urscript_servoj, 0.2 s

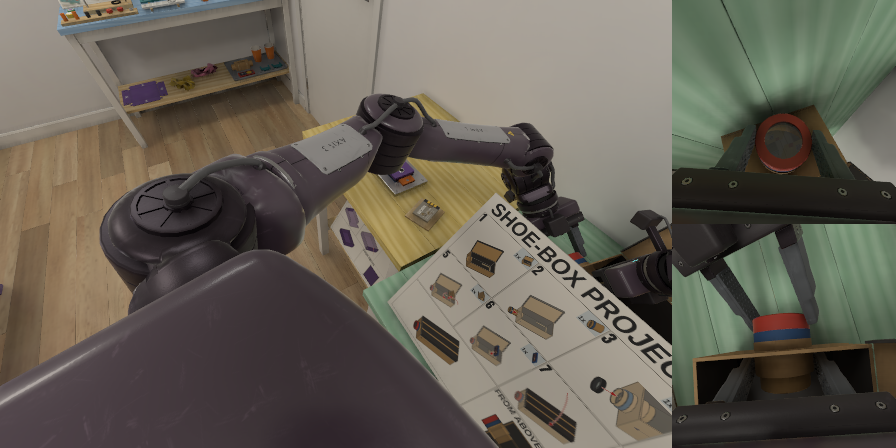R joints 86 15 -97 54 -62 12 -119, 647 -32 812, 13 34 -93, 94 -33 1, 64. L joints 79 19 -98 45 -41 40 10, 664 20 805, 7 -76 -65, 85 -29 44, 62. Torso joints 645. Base. Head 54 54. Camera 101 59 1346, 34 48 -81, 81 -59 0
servoj([1.4992, 0.2553, -1.6868, 0.9412, -1.0864, 0.2026, -2.0755]) # right
rq_move(106) # right
servoj([1.3719, 0.3282, -1.7108, 0.7909, -0.7208, 0.6959, 0.1701]) # left
rq_move(110) # left
set_torso([0.645])
set_base([0.000, 0.000, 0.0000])
set_head([0.9435, 0.9420])

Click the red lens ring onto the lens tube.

servoj([1.4986, 0.2556, -1.6862, 0.9419, -1.0851, 0.2029, -2.0749]) # right
rq_move(78) # right
servoj([1.3712, 0.3262, -1.7108, 0.7885, -0.7201, 0.6980, 0.1704]) # left
rq_move(80) # left
set_base([0.000, 0.000, -0.0002])
set_head([0.9418, 0.9413])
